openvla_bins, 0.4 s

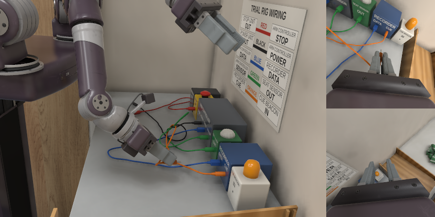R 130 -123 567, 66 73 -17, -52 29 -80, 34. L 14 123 752, 74 58 34, 28 19 -94, 11. Base. Camera 483, 6 -92 -38

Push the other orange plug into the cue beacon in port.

128 128 128 128 128 128 92 181 160 102 119 155 125 0 128 128 128
